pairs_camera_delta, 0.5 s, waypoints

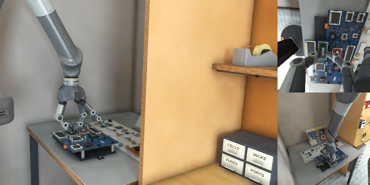R -279 139 1173, -4 98 18, 81 -7 59, 12, tips 0 -19 176, 30 123 158, 0 17 178, -30 123 158. Base. Camera 437, 4 -98 -18

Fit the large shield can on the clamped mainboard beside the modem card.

position x=+139 y=-15 z=+113 rotation rx=+1.0 ry=-28.4 rz=-5.7 grip=+3 thumb thumb_x=+0 thumb_y=-1 thumb_z=+0 index index_x=+0 index_y=+2 index_z=-2 middle middle_x=+0 middle_y=+1 middle_z=+0 ring ring_x=+0 ring_y=+2 ring_z=-1
